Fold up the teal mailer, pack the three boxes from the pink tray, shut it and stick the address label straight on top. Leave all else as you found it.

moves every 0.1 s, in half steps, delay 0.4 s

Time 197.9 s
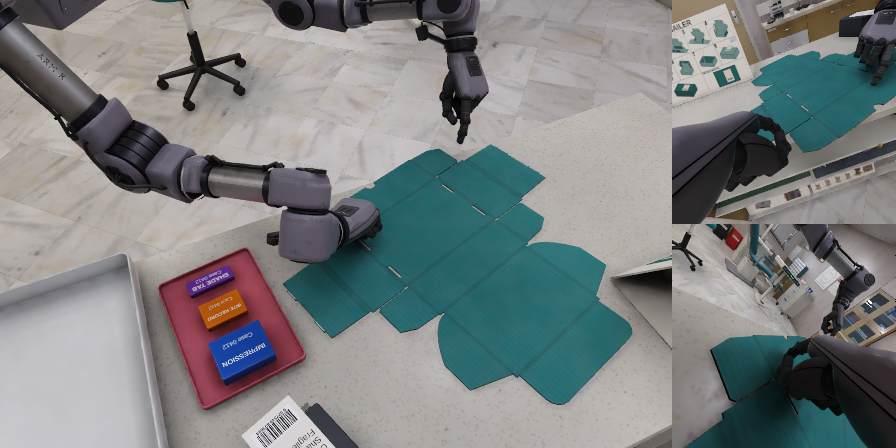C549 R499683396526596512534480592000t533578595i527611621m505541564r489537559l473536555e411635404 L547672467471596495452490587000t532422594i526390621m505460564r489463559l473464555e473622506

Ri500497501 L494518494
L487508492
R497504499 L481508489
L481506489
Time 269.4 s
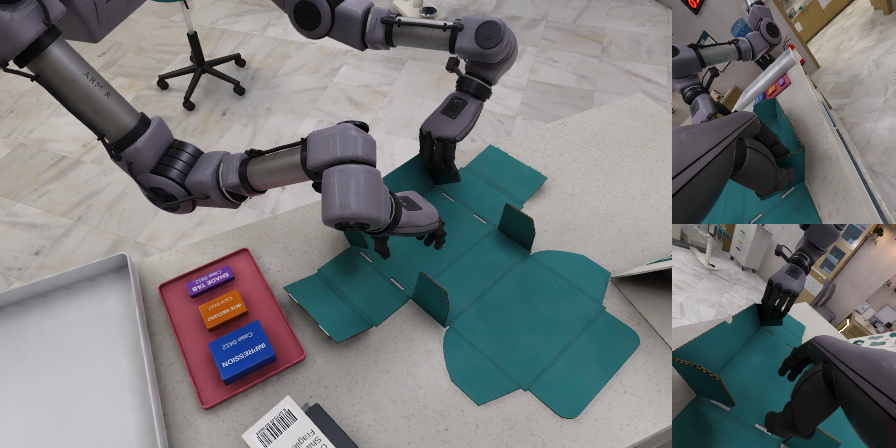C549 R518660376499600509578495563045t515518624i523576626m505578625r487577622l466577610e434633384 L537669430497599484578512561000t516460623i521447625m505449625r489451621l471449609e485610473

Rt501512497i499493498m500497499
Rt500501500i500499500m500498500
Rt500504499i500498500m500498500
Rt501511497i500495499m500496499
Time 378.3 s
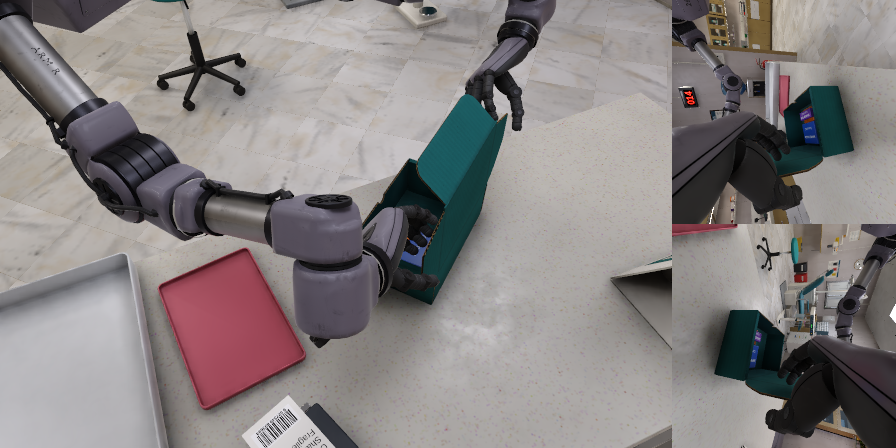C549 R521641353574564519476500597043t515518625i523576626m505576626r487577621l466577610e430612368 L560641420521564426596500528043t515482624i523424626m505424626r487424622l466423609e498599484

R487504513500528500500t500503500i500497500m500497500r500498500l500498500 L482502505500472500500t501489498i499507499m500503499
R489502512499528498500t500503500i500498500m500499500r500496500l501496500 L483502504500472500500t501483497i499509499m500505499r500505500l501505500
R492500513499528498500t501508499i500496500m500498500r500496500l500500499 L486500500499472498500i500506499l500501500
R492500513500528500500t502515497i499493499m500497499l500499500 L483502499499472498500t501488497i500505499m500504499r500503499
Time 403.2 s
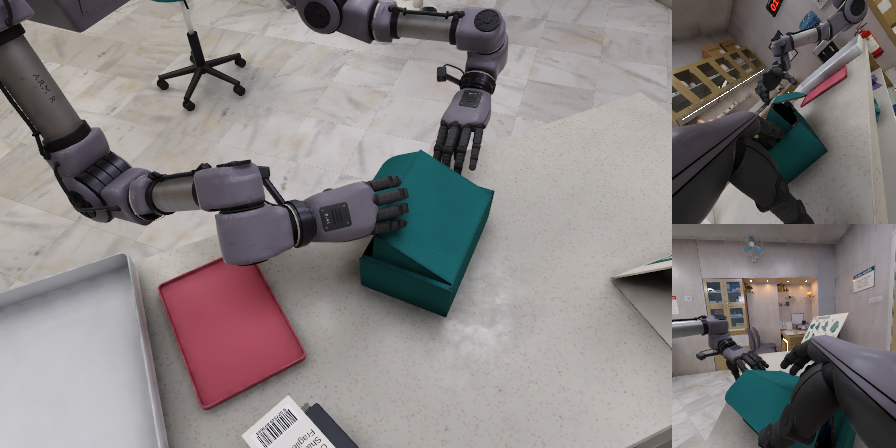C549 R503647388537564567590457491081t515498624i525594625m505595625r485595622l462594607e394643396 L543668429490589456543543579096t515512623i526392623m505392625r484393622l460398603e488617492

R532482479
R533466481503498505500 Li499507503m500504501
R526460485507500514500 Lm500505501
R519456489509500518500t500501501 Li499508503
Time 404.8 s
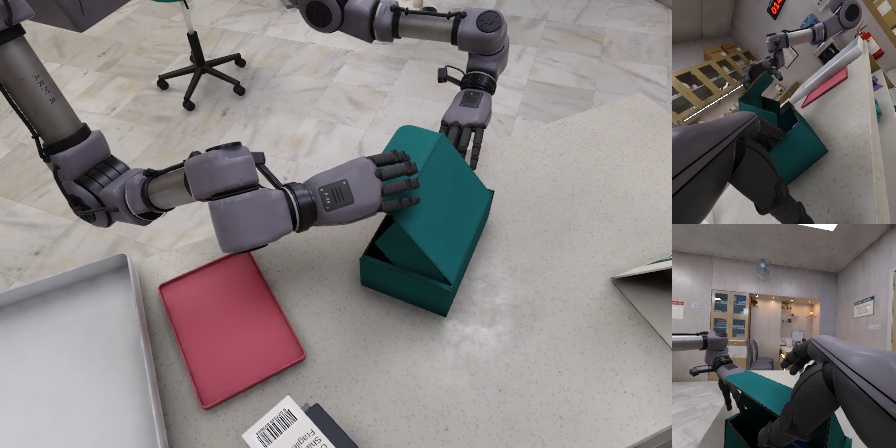C549 R505633386541564566587452493081t515499625i525595625m505595625r485596622l462594607e399641392 L543667429489589455544545578096t515512623i526393624m505394625r484393622l460398603e488617492

Li499510503
R501498497501500502500i500497500m500498500r500499500l501497501
R508496497508498516500t500503499i500496500m500497500r500496500
R518494495517496532500t500507501i500495501 L498514501m500502501
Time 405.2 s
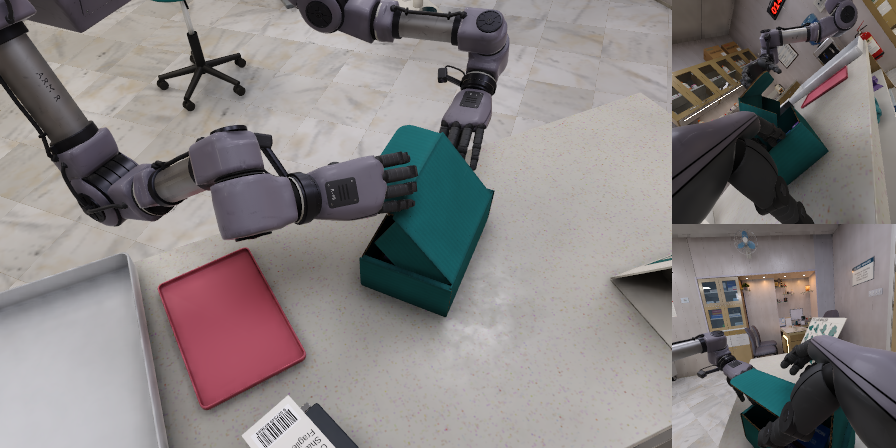C549 R506631386530563571594468489081t515499625i525595625m505595625r485596622l462594607e403640391 L543667429489589455544545578096t515512623i526394624m505394625r484393622l460398603e488617492

R527498497519496540500t500500499i500499500r500500499 L500516500
R530508502518498538500t500501500r500499500 Li499511503
R535520510516500535500t500499500i500501500r500499500l501498501
R539528515512500526500
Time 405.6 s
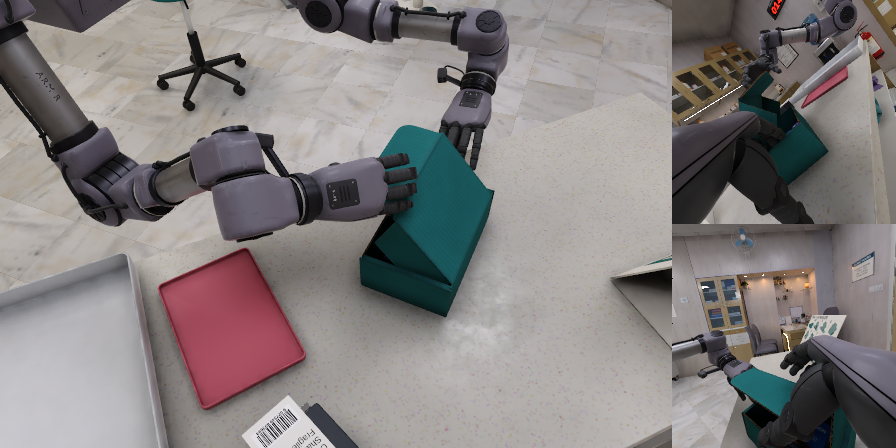C549 R506631385527563573596473488078t515500625i525592625m505593625r485594622l462592608e405639390 L543667429489589455543545578096t515512623i526394624m505394625r484393622l460398603e488617492

R522530514500500500500 Li499512504
R499530510487500477500 Li499513504m500503500
R489532505483500468500
R494530502483500468500i500499500m500498501r500499500l500498501
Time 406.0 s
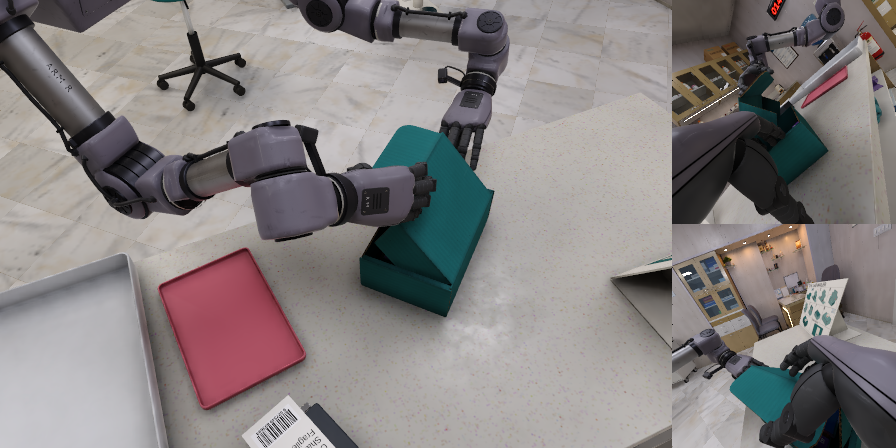C549 R513633387507556583599505488075t515502625i525591625m505592625r485592622l463591608e420631390 L543668429489589455544545578096t515512623i526393624m505393625r484393622l460398603e488617492

R497528499486502471500t500502500m500499500l500500501 Li499513504m500503501
R497522499489502476500t500507500i500497500m500498500r500498500l500499500
R501520497489500481500t500508500i500496500m500498500 L497516499
R504518495491500482500t499509500i500495500m500497500r500498500l500499500
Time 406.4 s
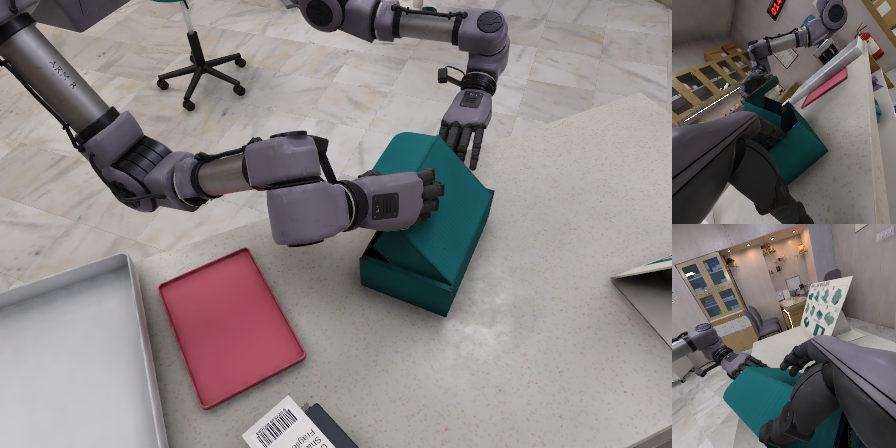C549 R515639388516560578599488489075t516502625i525591626m505592625r485592622l463590609e415635393 L543668429489589455544545578096t515512623i526394624m505394625r484393622l460398603e489616492

R506518494493500486500t499510500i500495500m500496500 Li499513504
R507520496494500487500t499511500i500494500m500495500r500498500l500499501
R510520493496500491500t499506500i500498500m500498500r500499500 Li499514504
R512520492498500494500i500498500m500497500l500498500
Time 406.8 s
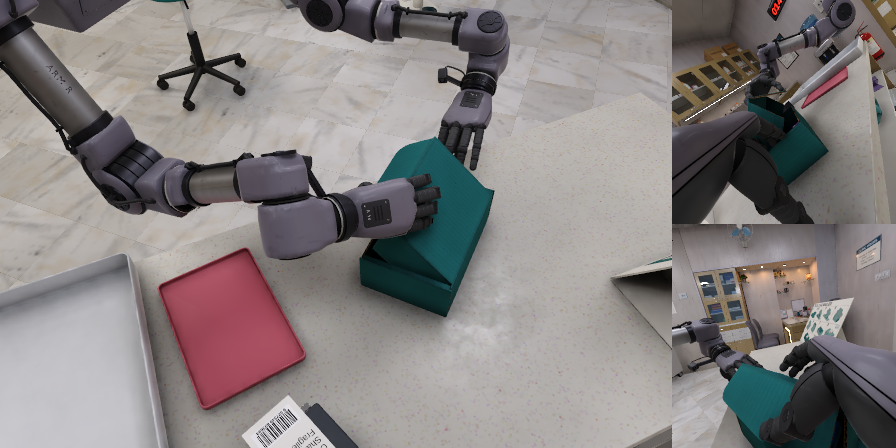C549 R516644388526563573595471491068t516506625i524588626m505589625r485590622l463589609e411637394 L543668429489589455544545578096t515512623i526394624m505394625r484393622l460398603e489616492

R508516494497500495500t499502500i500501500m500498500r500499500l500499500
R505514497497502495500t499500500i500502500m500499500r500498500l500501499
R502514496497502495500t498499499i500503500r500497500l500499500
R502512496497500495500t498499499
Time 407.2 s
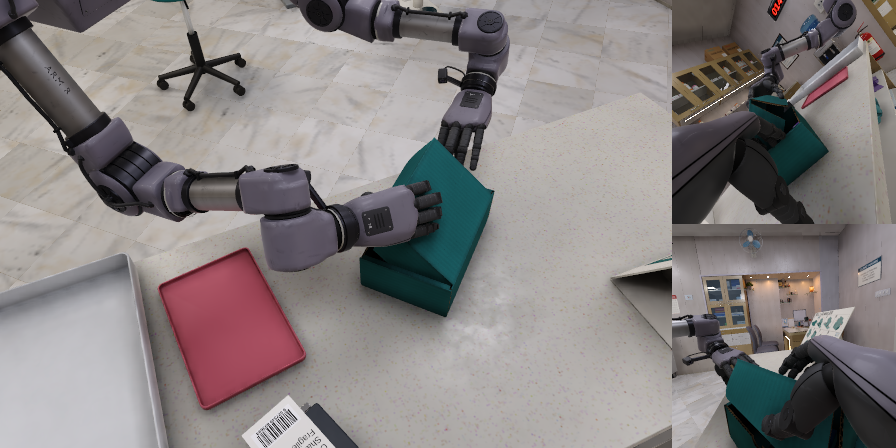C549 R517648386531564570593463492059t516510625i524582626m505586625r485589622l463588610e411637394 L543667428489588455544545578096t515512623i526394624m505394625r484393622l460398603e489616492

R502508496t497501499r500498500
R501504497499500498500r500498500
Rt496503500
Rt495503500r500498500
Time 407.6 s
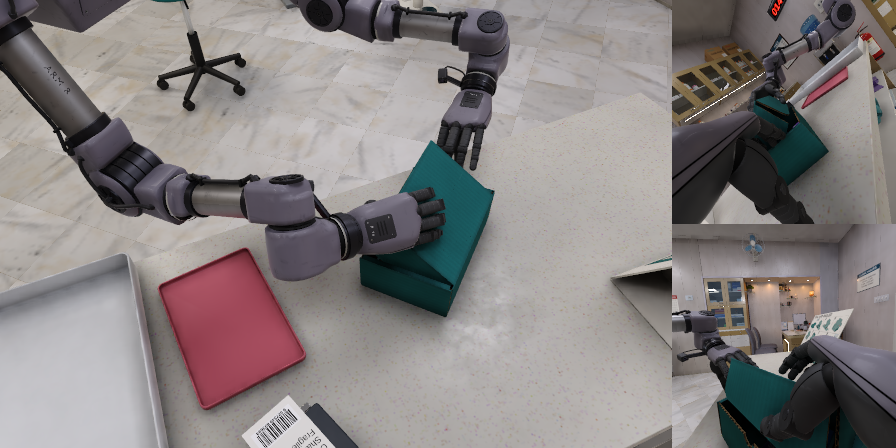C549 R519651386534564569591459492063t517507625i524585626m505585625r486587622l464586609e411637394 L543667429489588455544545578096t515512623i526394624m505394625r484393622l460398603e489616492

hold
R496506498499500498500t495503500
R494512499497500495500 Li499514504
R493516500497500495500t496503500
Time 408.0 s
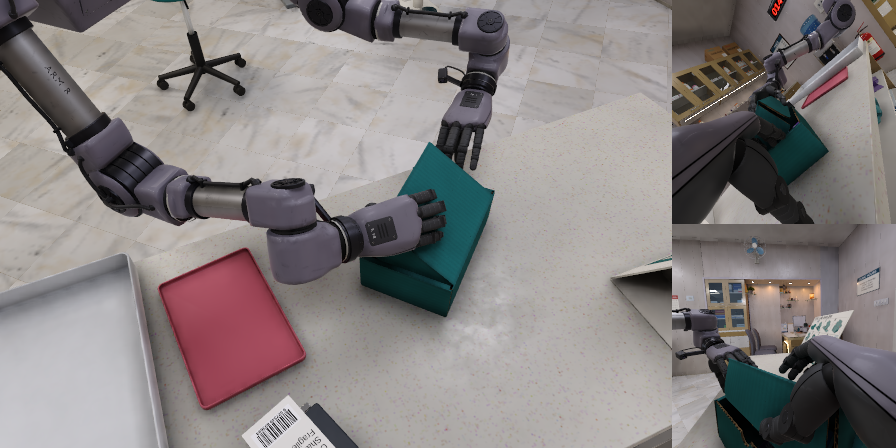C549 R519651386535564568591458493064t517506624i524585626m505585625r486586622l464586609e411637394 L543667429489588455544545578096t515512623i526394624m505394625r484393622l460398603e489616492

R494514499498500497500t496504500 Lm500502501
R493514500499500498500 Lm500502500
R491516501t497505500
R491516501500500500500
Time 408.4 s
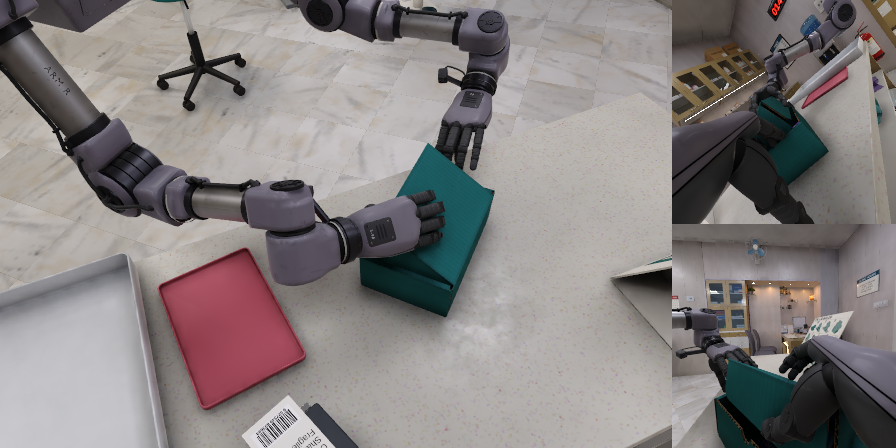C549 R519653386537564568589456493064t515507624i524585626m505585625r486586622l464586609e409638394 L543667429489588455544545578096t515512623i526394624m505394625r484393622l460398603e489616492

R493514500t499506500r500497500
R493512500t500506500r500496500
Rt501506500
Rt501506500r500495501l501497501 Lm500501501
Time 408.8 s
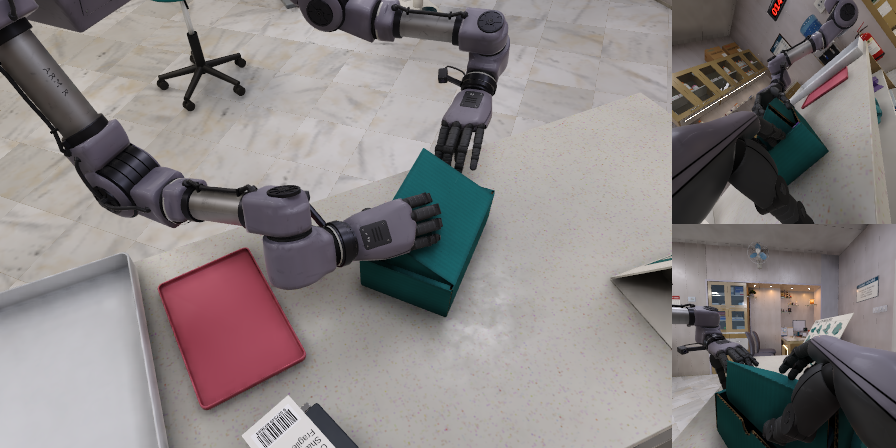C549 R518655386539564567588454493064t513507624i524585626m505585625r486587621l464587609e408639394 L543667429489588455544545578096t515512623i526394624m505394625r484393622l460398603e489616492

Rt501507500 Li499515503
Rt501507500r501494500l501496501 Li499514503
Rt501507500
Rt501507500
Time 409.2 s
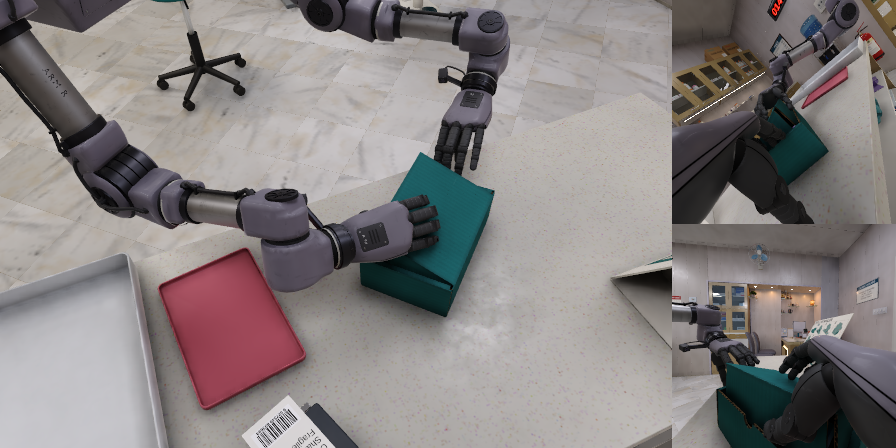C549 R517656387539563567588453493063t513507624i524585626m505585625r486587621l463587609e407639395 L543667429489588455544545578096t515512623i526394624m505394625r484393622l460398603e489616492

Rt501506500i500502500m500502500r500496500l500498501
R491500501503500508500t501506500l501497501 Li498515504
R485496503507500514500l500498501
R482492505509500518500t501504500i500502500m500502500r500498500l500499501
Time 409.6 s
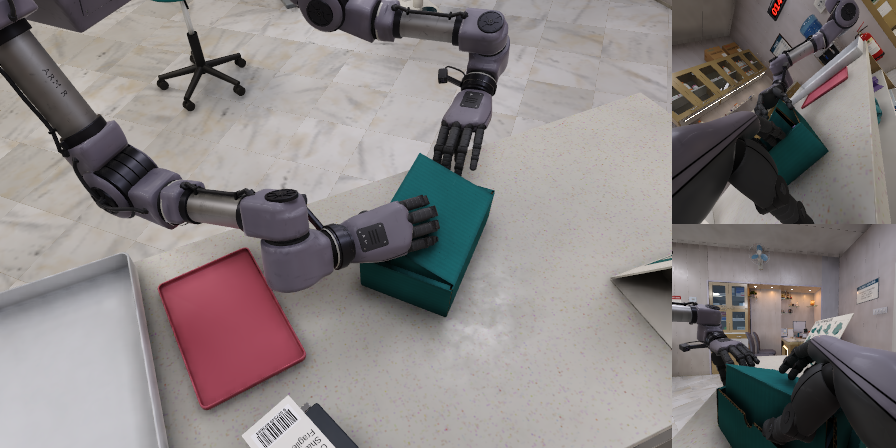C549 R517656386539564567588453494063t514507624i524585626m505585625r486586622l464586609e407639394 L543668429489589455544545578096t515512623i526394624m505393625r484393622l460398603e489616492

R480492506509500518500i500501500m500501500r500497500l501497501
R477502508504500509500t500495500i500502500m500502500r500500499l500499500 Lm500502500
R474514512499500498500t499494500r500501500 Li498516504
R474528512495500489500t499494500r500502500
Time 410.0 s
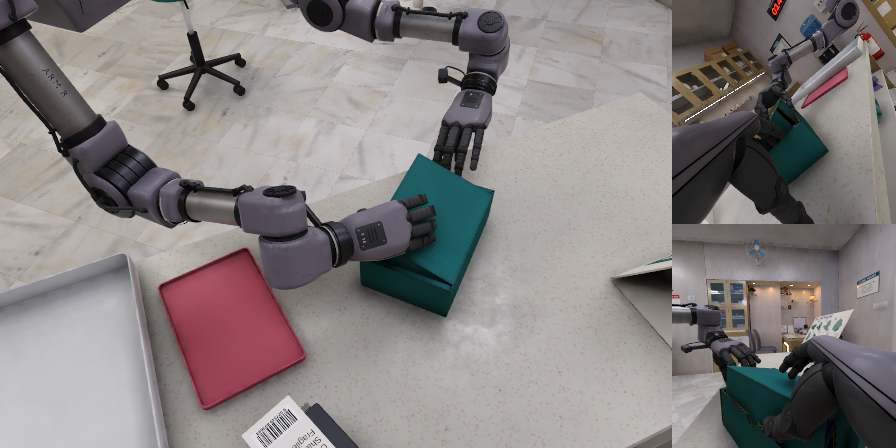C549 R516655387536564568590458493062t515510624i524587626m505587625r486586622l463588609e407639395 L543668429489589455544545578096t515512623i526394624m505393625r484393622l460398603e489616492

R478536510493500483500r500503500l500501500
R482538509492500481500
R486534507492500484500
R489534505493500486500r500501500l501497501 Lm500502501
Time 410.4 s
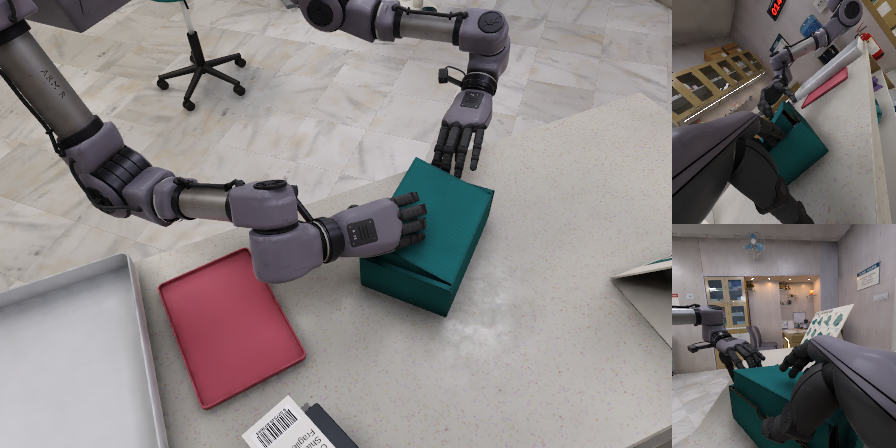C549 R511656389535564568591458493068t515506624i524589626m505589625r486587622l463588609e402641397 L543668428489589455544545578096t515512623i526394624m505394625r484393622l460398603e489616492

R491534504493500486500
R494524502496500491500l501495502
hold
Rl501494502
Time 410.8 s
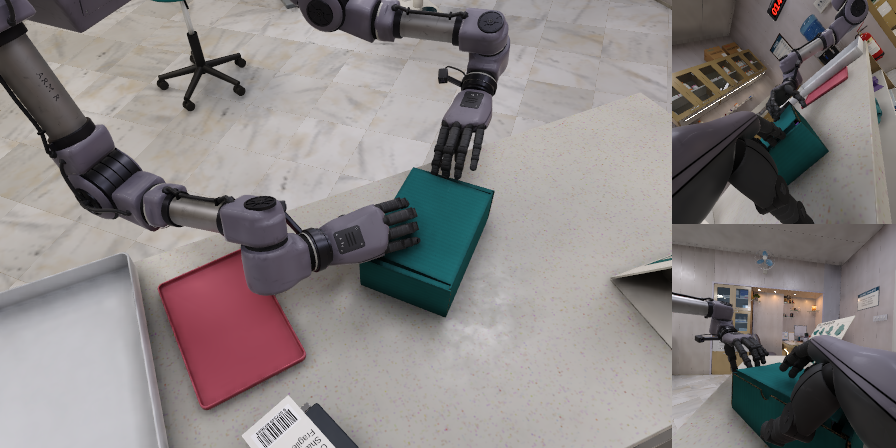C549 R509663390544563564584446496070t515505624i524589626m505589625r485589621l462592608e398643397 L543668428489589455544545578096t515512623i526394624m505394625r484393622l460398603e489616491

Rl501493502 Li498517504
L497514502
R497496502 L497500502i498516504
R496480501t500501500m500499500r500499500l501497501 L497482502t500499500i498515504m500502500r500502500l500501501
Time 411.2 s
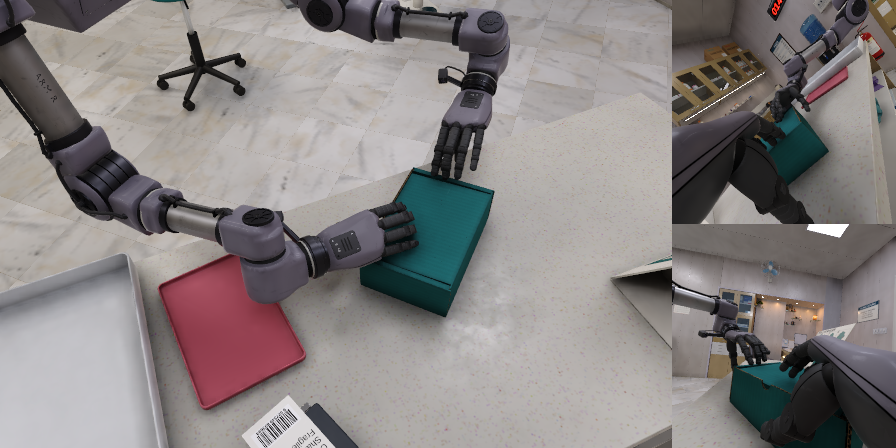C549 R509665390548562562581441498070t515504624i524589626m505589625r485590621l463592608e397643397 L543668428489589455544545578096t515512623i526394624m505394625r484393622l460398603e489616492

R486466490506502508500t500504500i500496500m500495500r500495500l500502500 L499466503505486489500t500496501i499509501m500504499r500505500l501503502
R477456477508502512500t500508500i499493500m500492500r501492500l499506498 L502452503500474478500t500495501i500500498r500505500l501503502
R468452466507500514500t500510500i499490500m500490500r501490500 L497444502496466472500t500493501m500505500r500505500
R463450459507500514500t500511500i499490500m500490500r501489500 L496438501496462469500t500493500i500500499m500506500r500505500l501503502
R469452461507500514500t500510500i499489500m500489500r501489500 L498440501494464470500t500494500i500505500m500506500r500505500
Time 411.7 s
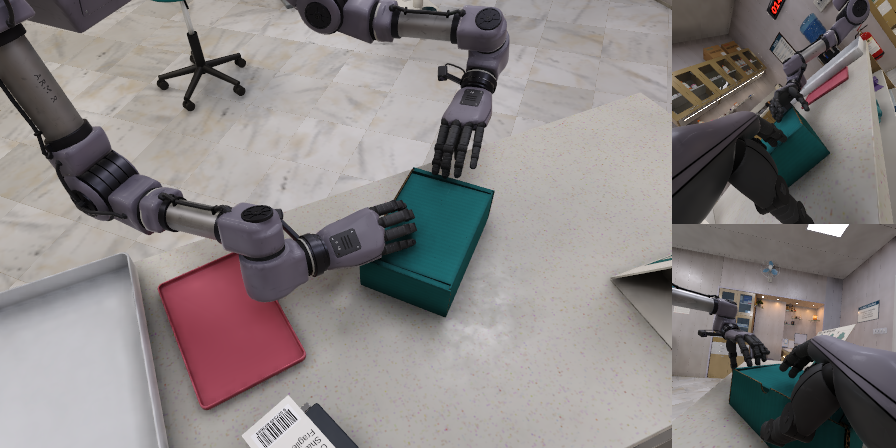C549 R509663389547563562581442498070t515505624i524589626m505589625r485590622l464584610e397643397 L543666429489589456543544579096t515512623i525404627m505395626r484394622l460398603e487618492

R482472476t500510500i499489500m500489500r501489500 L500464500495478482500t500495500m500505500r500505500l501504502
Rt500509500i499494500m500495500r500495500 L501488502t500494500i500505500m500505500r501506500l501504502
R502500503t500503500i500495500m500496500r500496500 Lt500494500i500505500m500505500r501506500l501505502
Rt500503500 Lt500494500i500505500m500505500r501506500
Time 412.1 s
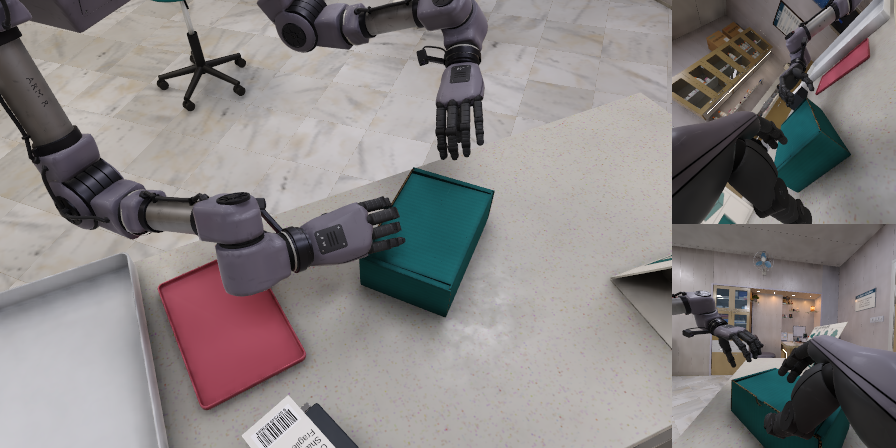C549 R501651382541564565587451494045t515517625i523577626m505576625r487576622l463590608e391642389 L544652429520588456530537588083t515503624i525406625m505403625r485402621l461403606e469634498

Rt500503499i500496499l501497501 Lt500494500i500505500m500505500r500505500l501504501
Rt500499500i500499500 Lt500495500i500505500m500505500r500505500l501504501
Rt500501500i500501500l502490501 Lt500495500i500505500m500505500r500505500l501504501
Ri500501500l504482501 L500502500t500495500i500505500m500505500r500505500l501506500
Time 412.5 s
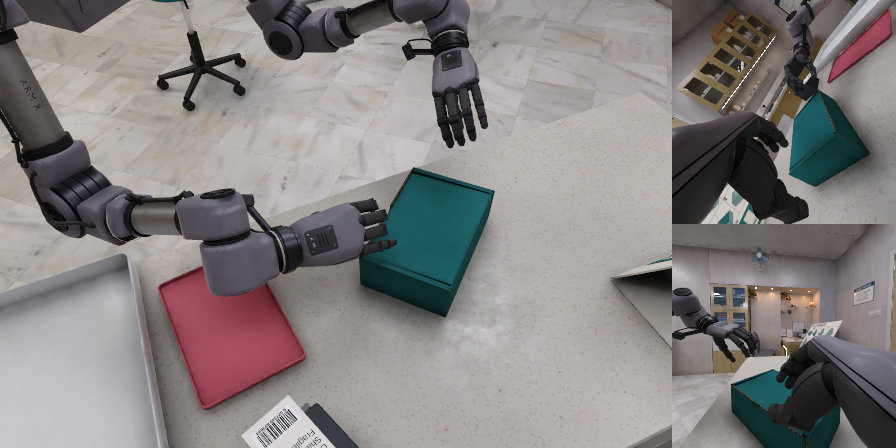C549 R500649380539564566588453493028t515525625i522569626m505568625r487569622l463590608e390642387 L545649430527586457526537589072t515497624i524412625m505408625r485408621l462408608e468635499

Lt500496500i500505500m500505500r500505500
Lt500496500i500505500m500505500r500505500l501503500
Rl501495499 Lt499496500i500505500m500505500r500505500l501504500
Lt499496500i500505500m500505500r500505500l501505500
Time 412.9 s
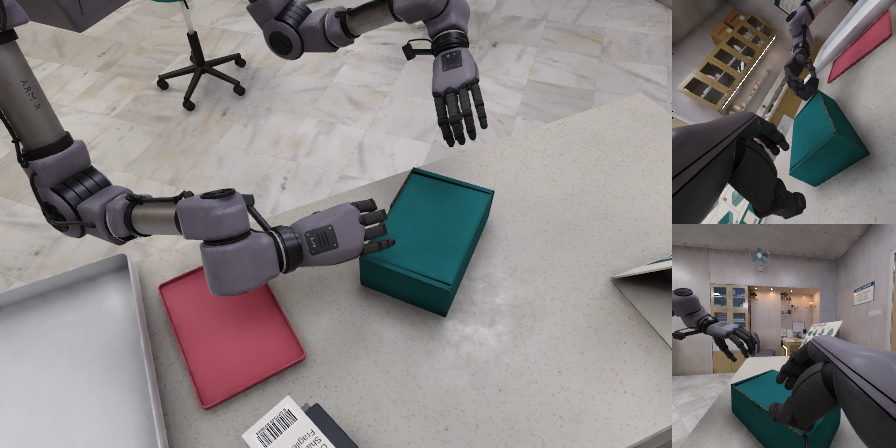C549 R500649380539564566588453493025t515526624i522567625m505567625r487567622l465582610e390642387 L545649429527586456526537589057t515489624i524419625m505415625r486416621l464414610e468635499

Lt500496500i500505500m500505500r500505500
Lt500496500i500505500m500505500r500505500l501504500
Lt500496500i500505500m500505500r500505500l501505500
Lt500496500i500505500m500505500r500505500
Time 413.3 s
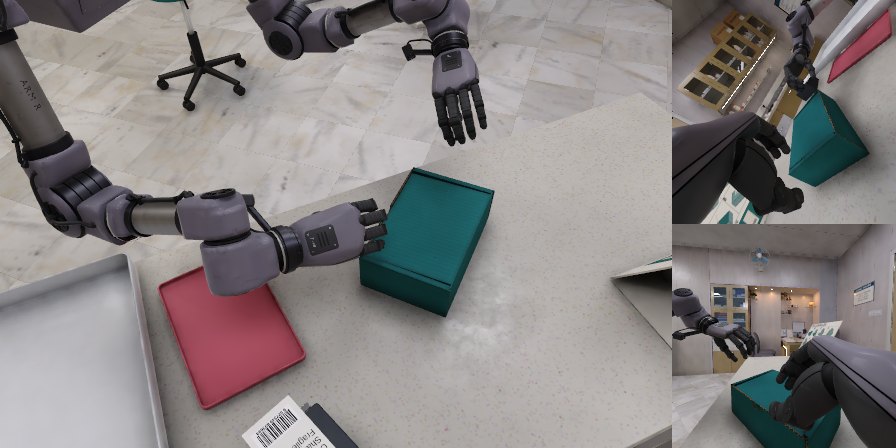C549 R500649380539564566588453493025t515527624i522566625m505567625r487567622l468568610e390642387 L544649429527586456526537589046t515484624i523425625m505422625r486422621l465420610e468635499

Lt500496500i500505500m500505500r500505500l501505500
Lt500496500i500505500m500505500r500505500l501505500
Lt500496500i500505500m500505500r500505500l501505500
Lt500496500i499505500m500505500r500505500l501505500
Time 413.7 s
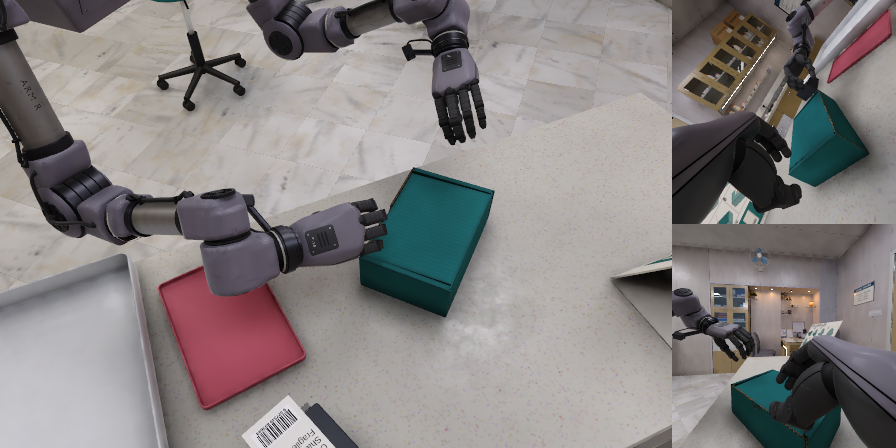C549 R500649380539564566588453493024t515527624i522566625m505567625r487567622l468567609e390642387 L544649429527586456526537589035t515480624i522432625m505428625r487428621l466426609e468635499

Lt500496500i499505500m500505500r500505500l501505500
Lt500495500i499506500m500505500r500505500l501505500
Lt500495500i499506500m500505500r500505500l501505500
Lt500495500i499506500m500505500r500505500l501505500
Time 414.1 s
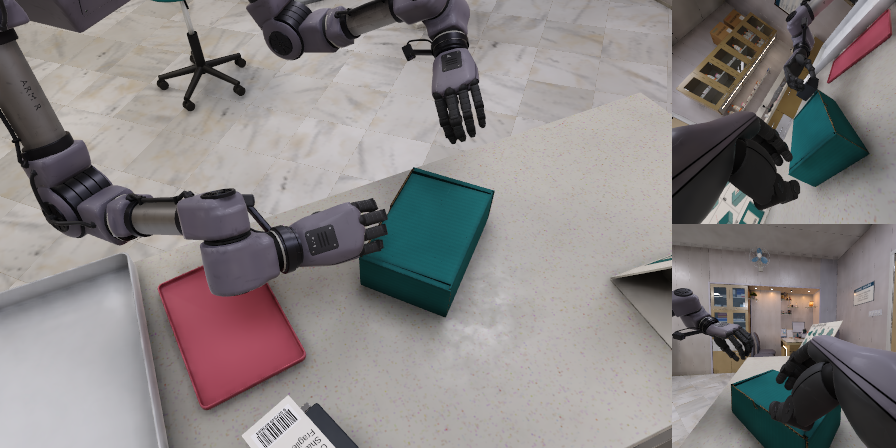C549 R500649380539564566588453493024t515527624i522566625m505567625r487567622l468567609e390642387 L544649429527586456526537589024t515475624i522438625m505435625r488435621l468432609e468635499

Lt500495500i500505500m500505500r500505500l501505500
Lt500495500m500505500r500505500l501506500
Lt500495500m500505500r500505500l501506500
R499500498 Lt500495500m500505500r500504500l501505500
